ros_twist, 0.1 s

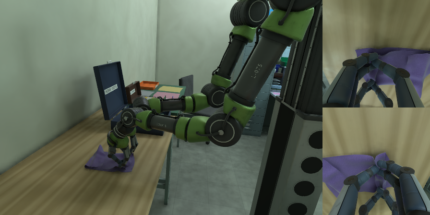R 568 -35 852, -3 8 -100, -100 -1 3, 0, tips 0 -2 144, 12 10 143, -12 6 147. L 567 54 851, -3 -8 -100, 100 1 -3, 0, tips 0 -1 139, 12 -4 144, -12 -2 143. Base. Camera 291 768 1356, 14 -94 -31, -99 -16 5

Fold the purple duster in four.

right_twist: {linear: {x: -0.001, y: -0.001, z: -0.006}, angular: {x: 0.00, y: 0.00, z: 0.00}}
right_gripper: {position: 0.000}
right_thumb: {thumb_x: 0.000, thumb_y: 0.000, thumb_z: 0.000}
right_index: {index_x: 0.000, index_y: 0.000, index_z: 0.000}
right_middle: {middle_x: 0.000, middle_y: 0.000, middle_z: 0.000}
left_twist: {linear: {x: 0.002, y: 0.000, z: -0.010}, angular: {x: 0.00, y: 0.00, z: 0.00}}
left_gripper: {position: 0.000}
left_thumb: {thumb_x: 0.000, thumb_y: 0.000, thumb_z: 0.000}
left_index: {index_x: 0.000, index_y: 0.000, index_z: 0.000}
left_middle: {middle_x: 0.000, middle_y: 0.000, middle_z: 0.000}
cmd_vel: {linear: {x: 0.000, y: 0.000}, angular: {z: 0.00}}
